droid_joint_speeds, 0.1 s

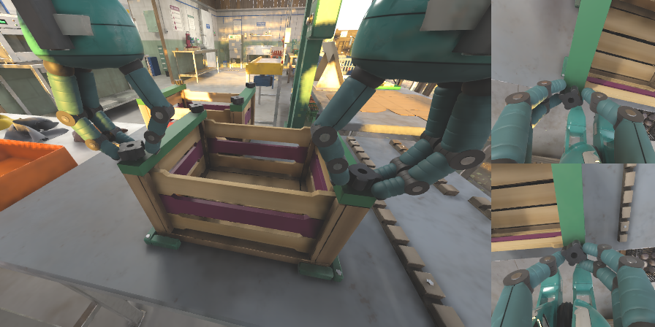R joints 87 49 -69 125 -93 91 8, 336 -76 191, -1 1 -100, -5 -100 -1, 20, tips 0 -19 145, 12 21 146, -12 15 145. L joints 96 72 -85 130 -88 76 -2, 353 191 191, 0 0 -100, 17 -98 0, 23, tips 0 20 145, 12 -18 147, -12 -22 147. Torso joints 471. Base. Head 10 36. Camera 194 16 296, 79 14 -59, 18 -98 0

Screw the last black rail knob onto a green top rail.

[-0.05, -0.06, 0.05, -0.09, -0.02, 0.04, 1.91, 0.86, 0.000, 0.000, 0.000, 0.000, 0.000, 0.000, 0.000, 0.000, 0.000, -0.03, -0.09, 0.04, -0.03, 0.01, 0.09, -2.01, 0.82, 0.000, 0.000, 0.000, 0.000, 0.000, 0.000, 0.000, 0.000, 0.000, 0.001, 0.000, 0.000, 0.00, 0.00, 0.00]
